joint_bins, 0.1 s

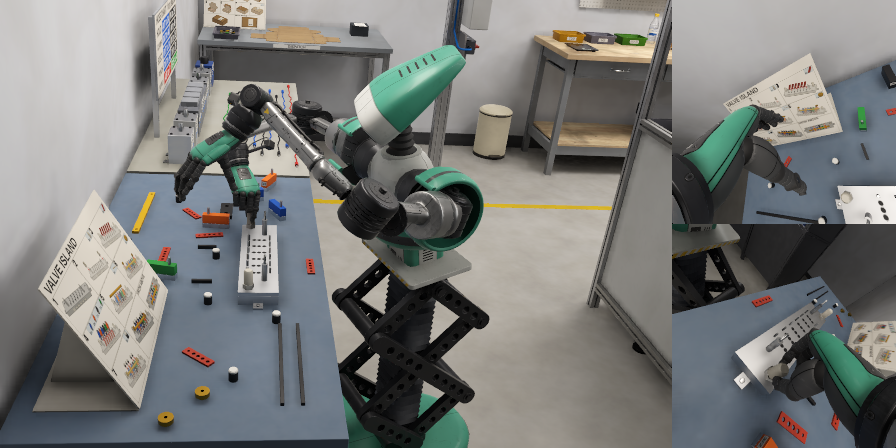R joints 112 87 -99 122 125 -72 -61, 370 -243 76, 0 2 -100, -1 100 2, 8, tips 15 30 124, 16 61 126, 6 45 63, -10 43 56, -22 41 51. L joints 116 25 -70 84 70 -98 55, 569 54 302, 0 0 -100, -100 0 0, 96, tips 15 12 123, 21 -106 124, 4 -106 125, -13 -107 122, -28 -104 102. Torso joints 215. Base. Camera 925 1389 897, -40 -80 -44, -91 42 7

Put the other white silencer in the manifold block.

128 128 128 128 128 128 128 0 127 118 130 127 137 130 128 128 129 128 128 129 128 128 129 128 128 128 128 128 128 128 255 128 128 128 128 128 128 128 128 128 128 128 128 128 128 128 128 128 128 128
